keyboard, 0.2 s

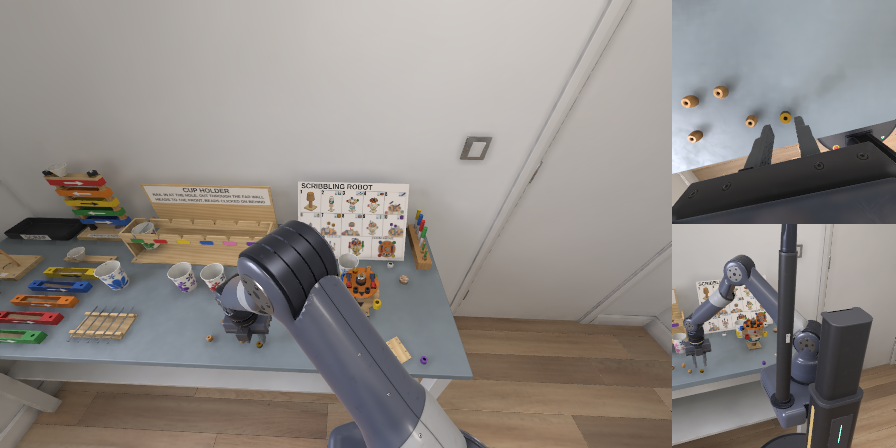R -229 721 345, 1 100 1, 100 -1 -3, 32. Base. Camera 1528, 0 65 76, 100 0 0

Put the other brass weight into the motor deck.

> f2 w1
